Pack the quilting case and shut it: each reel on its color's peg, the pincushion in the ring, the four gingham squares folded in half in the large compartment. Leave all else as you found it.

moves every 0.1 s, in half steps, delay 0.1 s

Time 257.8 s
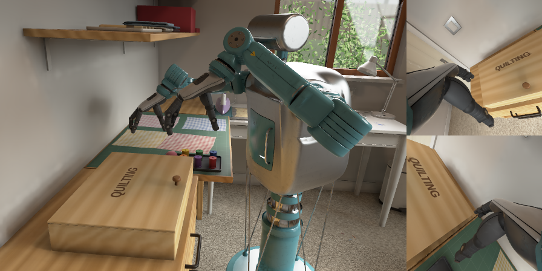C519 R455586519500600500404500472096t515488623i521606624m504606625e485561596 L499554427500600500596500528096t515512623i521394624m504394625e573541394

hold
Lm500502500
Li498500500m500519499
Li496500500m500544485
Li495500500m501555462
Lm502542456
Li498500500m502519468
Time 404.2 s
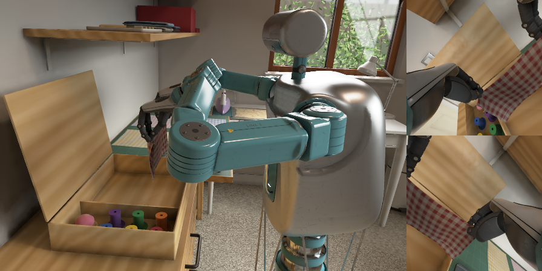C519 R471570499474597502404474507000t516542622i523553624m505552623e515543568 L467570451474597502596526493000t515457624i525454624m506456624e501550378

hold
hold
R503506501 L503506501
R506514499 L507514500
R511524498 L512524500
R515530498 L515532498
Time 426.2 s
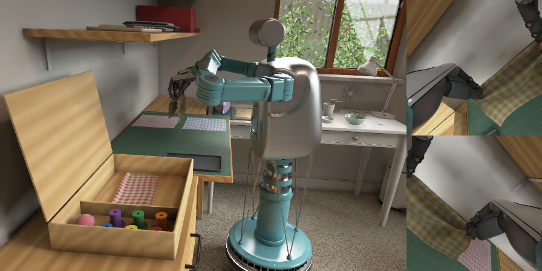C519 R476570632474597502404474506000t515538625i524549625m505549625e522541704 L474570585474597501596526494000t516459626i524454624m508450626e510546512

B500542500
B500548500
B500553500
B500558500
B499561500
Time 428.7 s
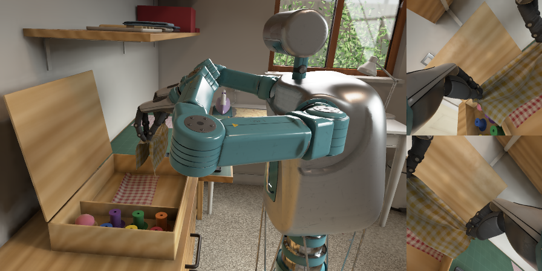C519 R469570498474597502404474506000t515538625i524549625m505549625e515541568 L466570451474597502596526494000t516459626i524454624m508450626e502546377

hold
hold
hold
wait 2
R504504500 L506504499
R512510500 L512510500
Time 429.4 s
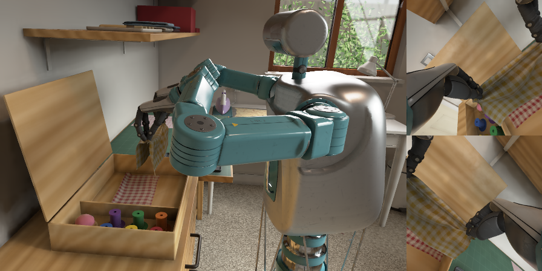C519 R469570499474597502404474506000t515538625i524549625m505549625e515541569 L466570451474597502596526494000t516459626i524454624m508450626e502546377

R521518499 L520518498
R527524498 L527524498
R531528498 L532528495
R535530496 L535530496
R536532498 L536532498
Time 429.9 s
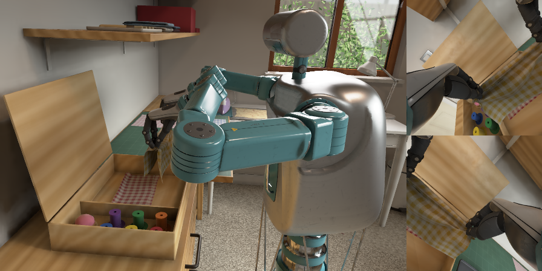C519 R475575498474596502404474506000t515538625i524549625m505549625e515543569 L473576451474596502596526494000t516459626i524454624m508450626e503549376

R536534498 L535534496
R531534498 L531534498
R527538498 L526538496
R516542500e500518500 L516542500e503518501
R509546499e501520502 L509546499499498498500e502520499
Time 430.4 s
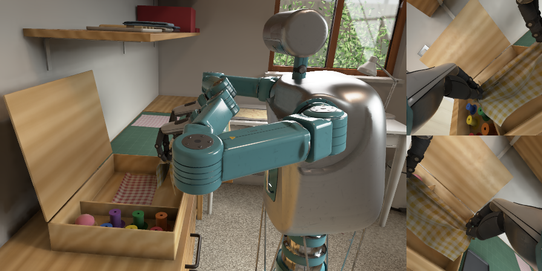C519 R484585497474596502404474506000t515538625i524549625m505549625e514549568 L481585450474597502596526494000t516459626i524454624m508450626e503555376

R504548500e503524501 L506548499e503524498
R504548500 L504548500e505528497
R500546500 L500546500e507526496
R496544500 L496544500e505522497
R483536503 L484538500
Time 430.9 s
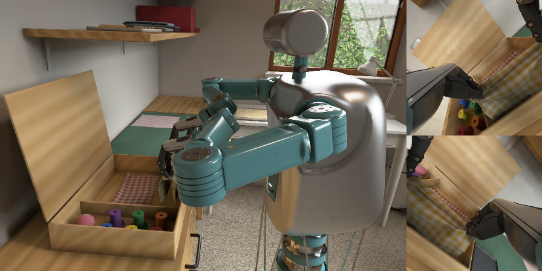C519 R484598497474597502404474506000t515538625i524549625m505549625e515555568 L482598450475597501597525495000t516459626i524454624m508450626e504561376

R470530504 L470530501
R462526502 L462526502
R460526503 L459526501
R460526503 L459526501
R460526503 L459526501
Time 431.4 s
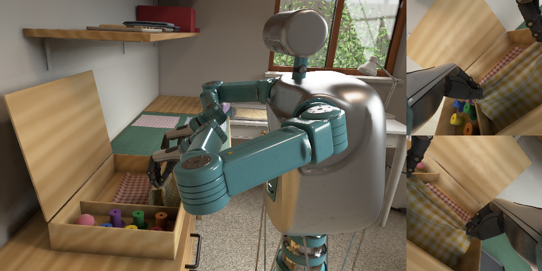C519 R476606498474597502404474506000t515538625i524549625m505549625e516560569 L473606450475597501597525495000t516459626i524454624m508450626e506565375

R459528501e499504498 L461526500
R461528500 L461528500
R462526502 L459526501e499502503
R460526503 L460526503e499502505
R460526503 L462526502e499506505
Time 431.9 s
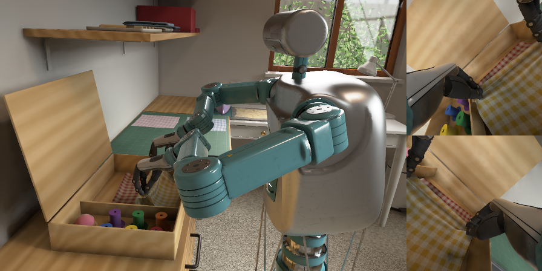C519 R465613498474597502404474506000t515538625i524549625m505549625e516562568 L462613451475597501597525495000t516459626i524454624m508450626e506567376

R460526503 L462528502e498508508
R460528503 L459526501
R462526502 L460526503
R466522501 L466522501
R472518500 L472518500
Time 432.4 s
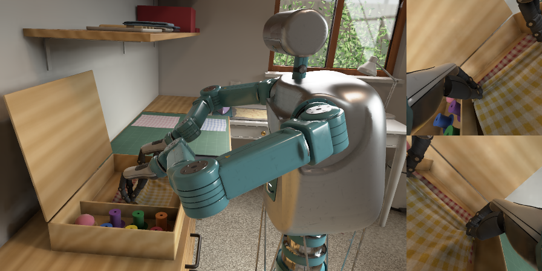C519 R454621499474597502404474506000t515538625i524549625m505549625e515565565 L452621452475597501597525495000t516459626i524454624m508450626e505569378

R481512499 L479512501
R489508502 L488508500
R494504501 L496504500
hold
hold
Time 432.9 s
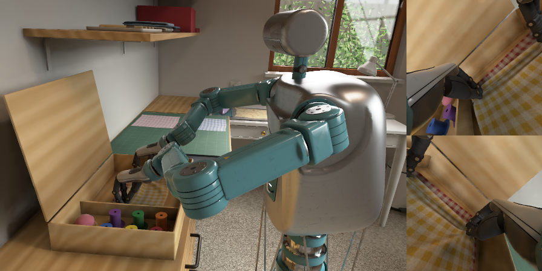C519 R451623499474597502404474506000t515538625i524549625m505549625e514566564 L448623452475597501597525494000t516459626i524454624m508450626e505570380

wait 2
R498490501 L498490501
R498480501 L497480499
R498468501 L497468499
R496458500e496472505 L496456500e492474495
R494448501e494466506 L493448500e492468495
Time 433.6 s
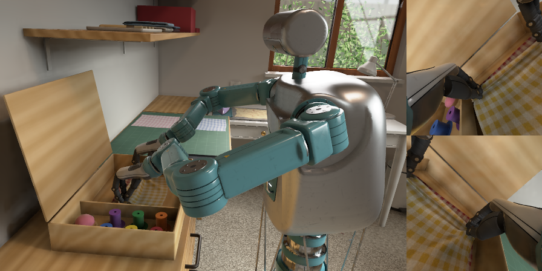C519 R450619499474597502404474506000t515538625i524549625m505549625e514564564 L447619452475597501597526494000t516459626i524454624m508450626e505569380

R493444500e496466505 L493444500e492468495
R490442499 L490442499499500503500e494470497
R485442502500500504500 L484444500500500504500e495472499
R479448503500500507500 L478448502500500507500
R473454502501500509500 L473452502501500509500
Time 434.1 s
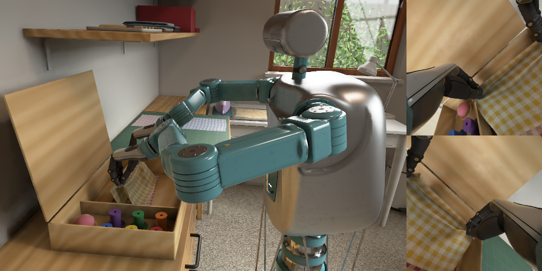C519 R448604500473596502404473506000t515538625i524549625m505549625e513556565 L445605452473596502596527494000t516459626i524454624m508450626e503561379

R465462500501500509500 L466462501501500509500
R459472501500500507500 L459472501501500509500
R460484503500500504500 L459484501
R463494503 L464494502
R472500500 L472500500
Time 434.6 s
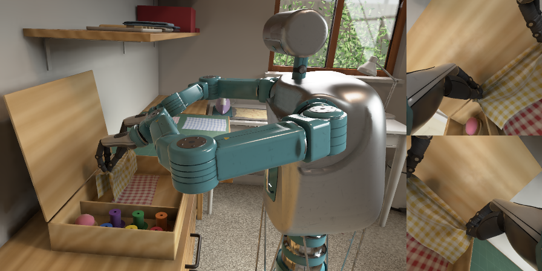C519 R438595500467594502406467506000t515538625i524549625m505549625e512553563 L435595453466594502594534495000t516459626i524454624m508450626e501557381

R482500501 L481502499
R491500501
L498500501
hold
hold
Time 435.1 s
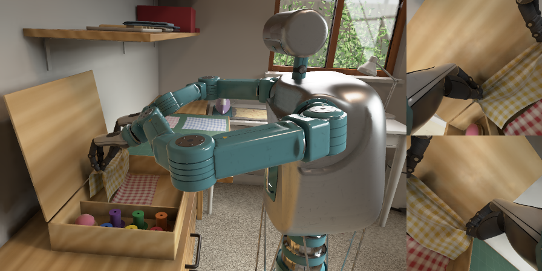C519 R434595500466594502406466506000t515538625i524549625m505549625e511553561 L431595453466594502594534495000t516459626i524454624m508450626e501558383

hold
hold
hold
hold
hold
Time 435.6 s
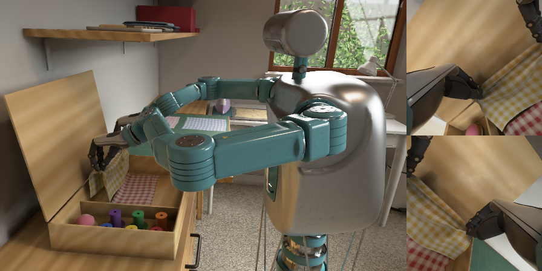C519 R434595500466594502406466506000t515538625i524549625m505549625e511553561 L431595453466594502594534495000t516459626i524454624m508450626e501558383

hold
R505504501e502494503 L504504500
R512508500 L511508498
R518510499 L518512499
R523516500 L522516498e504504491
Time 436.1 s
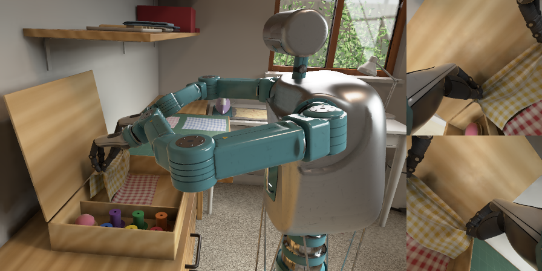C519 R435596500466594502406466506000t515538625i524549625m505549625e511553562 L432596453466594502594534495000t516459626i524454624m508450626e501558383

R528520500 L527520498e505504488
R530524499501500502500 L531522498
R530526499 L531526498
R530526499 L530526499499500503500
R530528499498500501500 L528526500
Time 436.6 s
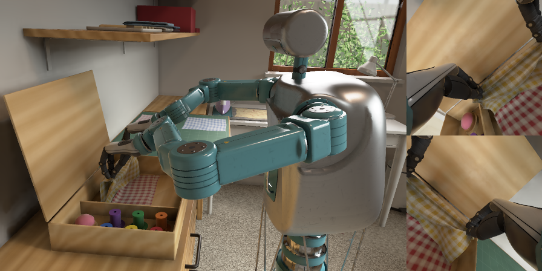C519 R442602500465594502406465506000t515538625i524549625m505549625e513556564 L439602452466594502594534495000t516459626i524454624m508450626e502561380

R530528499 L528528497
R528528500501500502500 L528530497500500500500
R527528498e505512504 L530528499501500502500
R528528500501500502500e505512504 L528528500
R530528499e505516504 L527528498499500503500
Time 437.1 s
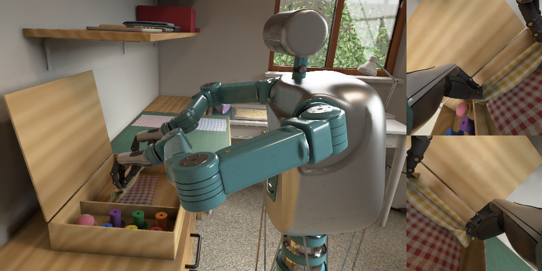C519 R450609499464593502407464506000t515538625i524549625m505548625e514561566 L447609452464593502593536495000t516459626i524454624m508450626e504566378

R530530499e506518503 L527528498
R527528498501500502500e506518503 L528528497
R527528498e505518501 L528528497
R527528498e505518501 L527530498
R523526500e505516501 L522526498
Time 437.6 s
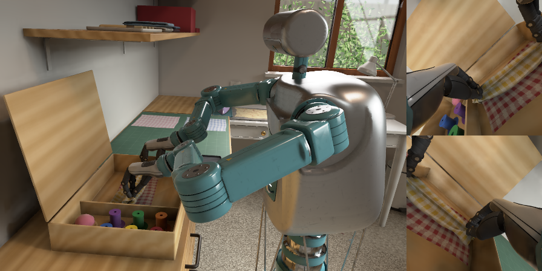C519 R457617499463593503407463505000t515538625i524549625m505548625e516566566 L455617451463593502593537495000t516459626i524454624m508450626e507571377

R519520501e505512501 L519520501
R513514499e503508501 L513514499
R507508500 L507508500
R503506501
L500502500
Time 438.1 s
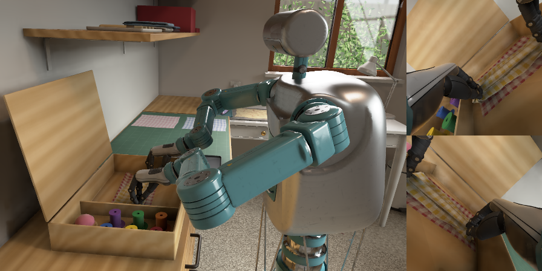C519 R462621499463593503407463505000t515538625i524549625m505548625e517569566 L459621451463593502593537495000t516459626i524454624m508450626e508574376

R500500500
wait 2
Rt502519493
Rt501511496i499497499m501501499 Lt500487495i500499500m498503497
Rt500495499i501513502m502514501 Lt500505499i501487502m499489500
Rt500485500i501519501m501519501 Lt500513499i502478502m499480500
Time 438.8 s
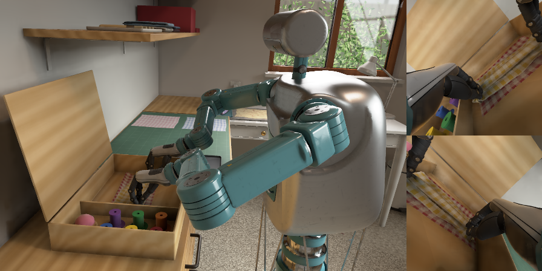C519 R462622499463593503407463505000t515539625i524550626m505550625e517569566 L459622451463593502593537495000t516459626i524453625m507449626e508574376

Rt500481500i500521499m501521501 Lt499521499i500476501m499480500
R500500500498500501500t500486500m500512500 Lt499517499i499484499
Rt500494500i499506499 Lt499509499i499493499m500495499
Lm500499500
hold
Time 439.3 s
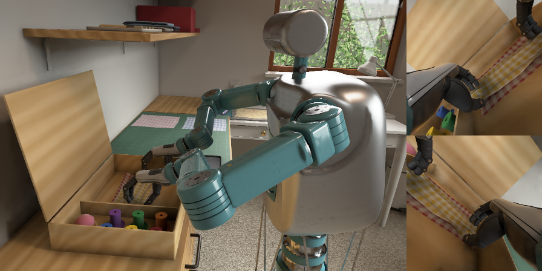C519 R462622499463593502407462506035t515522624i524572625m506571625e517569567 L459622451463593502593537495035t515478624i524428625m506428625e508574376

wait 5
R502494499 L503494501
R502486499 L503484501
R503474501 L503474498
R504466500 L506468499e495480496
R509460499501500497500 L507460500e492474495
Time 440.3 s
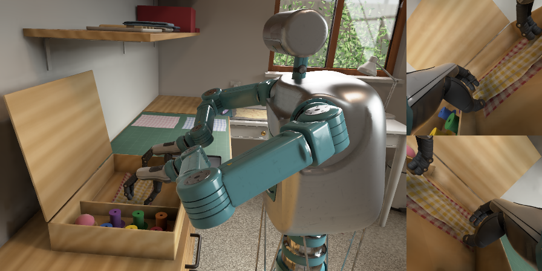C519 R462619499463593502407462506035t515522625i524572625m506572625e517568567 L459619451463593502593537495035t515478624i524428625m506428625e508573376

R512458500 L510456501501500497500
R512456500500500496500 L512456500500500496500
R513456499500500493500e496470505 L513456499499500494500
R515454498500500493500e494466506 L515456498500500493500
R516456500500500493500 L515456498500500493500
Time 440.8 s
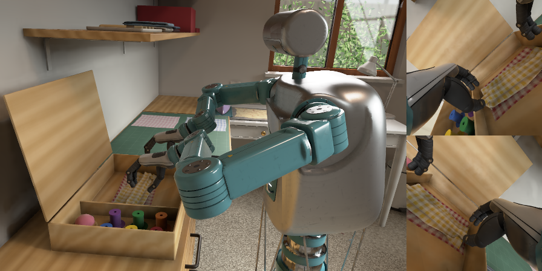C519 R465607498466594502406466506035t515522625i524572625m506572625e516562569 L462607451465594502594535494035t515478624i524428625m506428625e506566375

R516458500500500493500 L516458500499500491500
R516458500499500491500 L516458500498500492500
R513462499500500493500 L513464499499500494500
R511470498500500496500 L512470500500500496500e496476500
R508480498500500496500 L509478499500500496500
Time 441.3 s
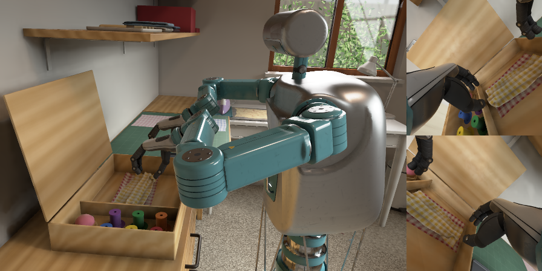C519 R470596498472596502404472506035t515522625i524572625m506572625e516555569 L467596451472596502596528494035t515478624i524428625m506428625e505561375

R504486500 L504486500
hold
L500498500
R500500500
hold
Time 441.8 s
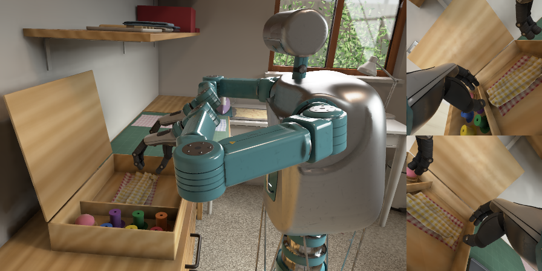C519 R471593498474597502404474506035t515522625i524572625m506572625e515553569 L468593450474596502596526494035t515478624i524428625m506428625e504558375

R498502501 L498502501499500498500
R493508500500500496500 L494508501500500496500
R487516501499500491500 L485516502500500493500
R475528501499500487500 L474528504500500488500
R465538500500500484500e496506493 L465538504499500482500
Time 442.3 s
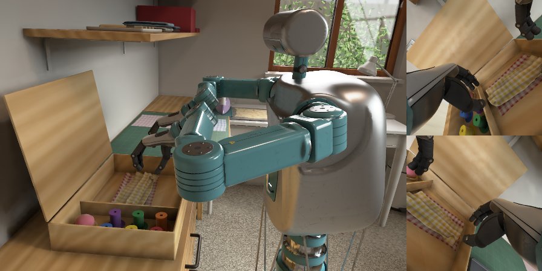C519 R470595498477597501403477506035t515522625i524572625m506572625e515554569 L467594451477597501597523494035t515478624i524428625m506428625e504558375

R458544499498500480500e493506488 L459546505499500479500
R456548500498500478500 L457550506500500477500
R454552501498500478500 L455552506500500477500
R456552500499500479500 L456552507499500479500
R463556501500500484500 L464554505500500484500
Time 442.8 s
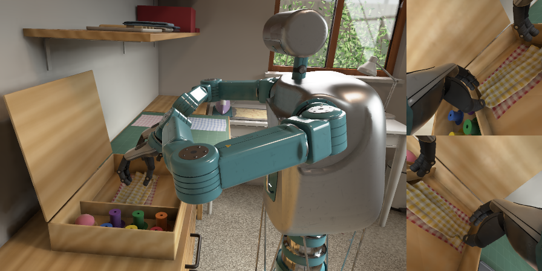C519 R460607498496600500400496506035t515522625i524572625m506572625e513557565 L457607452496600500600504494035t515478624i524428625m506428625e503562380

R472558500498500489500 L474556504500500488500e496516521
R484554500 L482554501e500516512
R491546501 L488544500
R496532500500500500500 L496532500
R497520499 L498522501
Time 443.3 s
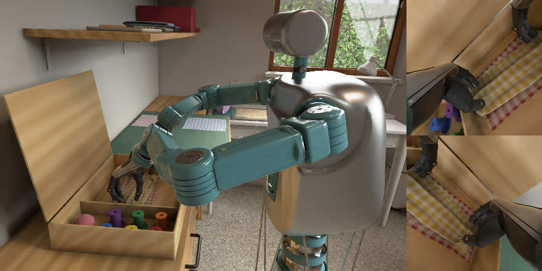C519 R453621499505600500400505506035t515522625i524572625m506572625e512563561 L450621453506600500600494494035t515478624i524428625m506428625e502567384

R498510501
L500504500
hold
hold
R504500500 L503500498
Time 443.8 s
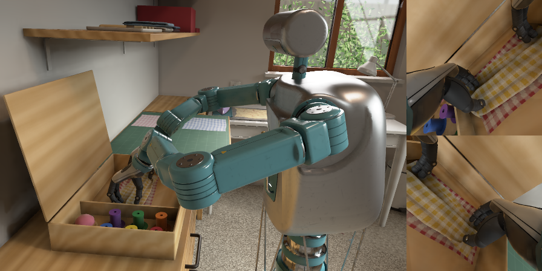C519 R453624499505600500400505506035t515522625i524572625m506572625e512564560 L450624454505600500600495494035t515478624i524428625m506428625e502568385

R507500500 L506500499
R512500500 L512500500
R516500500 L516500500
R520500498e502494508 L521500499
R522500498 L522500498
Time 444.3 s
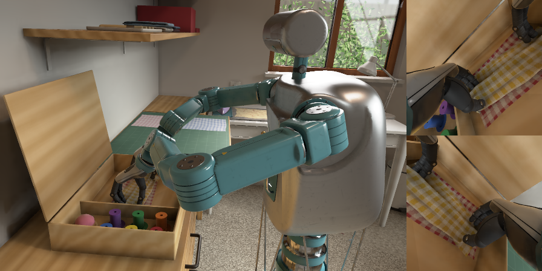C519 R456624498505600500400505506035t515522625i524572625m506572625e513565561 L453624453505600500600495494035t515478624i524428625m506428625e503568384

R522500498 L522500498
R522502498 L522500498
R522502498 L522502498
R522500498 L522502498
R522500498 L522500498
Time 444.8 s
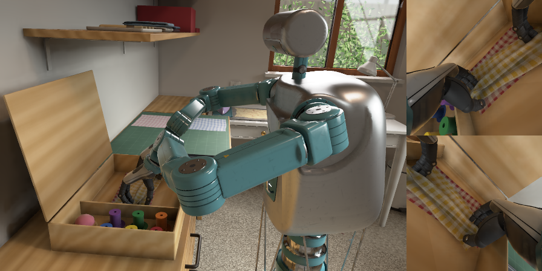C519 R462624498505600500400505506035t515522625i524572625m506572625e514565563 L459624453505600500600495494035t515478624i524428625m506428625e504569381

R522500501 L522500498
R523500500 L522500498
R522500498 L522500501
R522500498 L522500501e500496496
R521500499 L522500498
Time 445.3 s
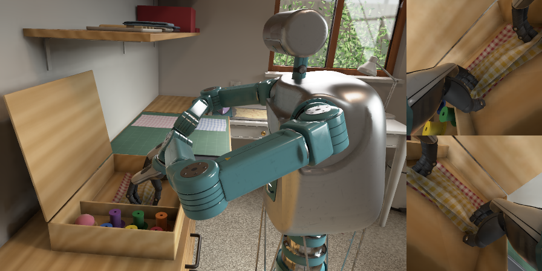C519 R468624498505600500400505506035t515522625i524572625m506572625e515565565 L465624453505600500600495494035t515478624i524428625m506428625e505570380

R518500499 L520500498
R516500500 L515502498
R512502500 L512502500
R506502499 L507500500
hold
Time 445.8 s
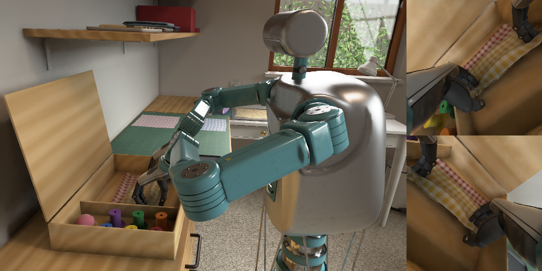C519 R472624497505600500400505506035t515522625i524572625m506572625e516566566 L469624452505600500600495494035t515478624i524428625m506428625e505570378

hold
hold
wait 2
R496492500e498488501 L496492500
R491482501 L491484501
R487470501499500503500 L487472501499500503500
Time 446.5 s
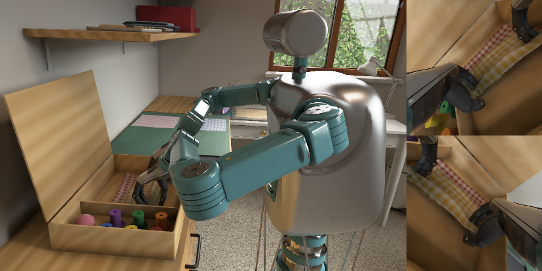C519 R472623497505600500400505506035t515522625i524572625m506572625e516565566 L469623452505600500600495494035t515478624i524428625m506428625e505570378

R488462503500500504500 L486462499500500504500
R494452501500500512500 L492450498502500511500
R501444502501500518500 L502444496500500516500
R505442501502500520500 L507442496501500521500
R505442501502500520500e500472507 L507442496501500521500e498474489
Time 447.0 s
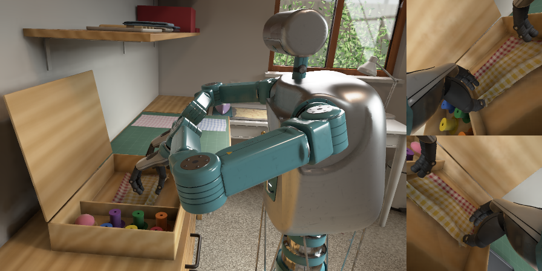C519 R470611498495600500400495506035t515522625i524572625m506572625e515561567 L467611452496600500600504494035t515478624i524428625m506428625e505566377

R507442500501500521500e500472507 L506442494501500521500e498472492
R508442502499500519500e500476507 L507442496501500521500e499476494
R505450501500500516500e500480504 L505450497500500516500
R504460500501500513500 L503460498501500513500
R503472501502500511500 L503472498501500509500
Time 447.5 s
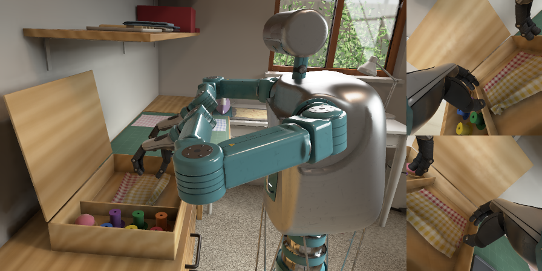C519 R471596498478598501403478506035t515522625i524572625m506572625e515554569 L468596451478598501597522494035t515478624i524428625m506428625e504559375

R503484501501500506500 L503484498499500505500
L500492500499500503500
R500498500
L500500500
hold
L500502500
R498506501499500498500 L498508501
